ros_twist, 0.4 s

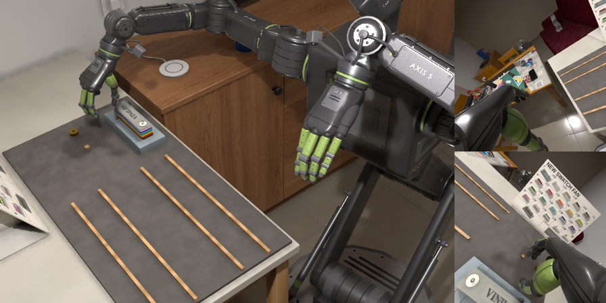R 351 -615 959, -2 0 -100, 100 -8 -2, 48, tips 15 17 124, 23 79 125, 6 80 125, -10 40 66, -21 39 59. L 365 91 1190, 0 0 -100, -100 0 0, 96, tips 15 12 123, 21 -106 124, 4 -106 125, -13 -107 122, -28 -104 102. Base. Camera 1082 577 1945, -53 -54 -65, -67 74 -6

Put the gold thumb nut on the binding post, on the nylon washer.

right_twist: {linear: {x: 0.091, y: -0.155, z: -0.079}, angular: {x: -0.01, y: 0.02, z: 0.22}}
right_gripper: {position: 0.038}
right_thumb: {thumb_x: 0.000, thumb_y: -0.003, thumb_z: 0.000}
right_index: {index_x: 0.000, index_y: -0.008, index_z: 0.000}
right_middle: {middle_x: 0.000, middle_y: -0.006, middle_z: 0.000}
right_ring: {ring_x: -0.002, ring_y: 0.000, ring_z: 0.001}
right_little: {little_x: 0.003, little_y: -0.001, little_z: 0.001}
left_twist: {linear: {x: 0.001, y: 0.000, z: 0.000}, angular: {x: 0.00, y: 0.00, z: 0.00}}
left_gripper: {position: 0.096}
left_thumb: {thumb_x: 0.000, thumb_y: 0.000, thumb_z: 0.000}
left_index: {index_x: 0.000, index_y: 0.000, index_z: 0.000}
left_middle: {middle_x: 0.000, middle_y: 0.000, middle_z: 0.000}
left_ring: {ring_x: 0.000, ring_y: 0.000, ring_z: 0.000}
left_little: {little_x: 0.000, little_y: 0.000, little_z: 0.000}
cmd_vel: {linear: {x: 0.000, y: 0.000}, angular: {z: 0.000}}
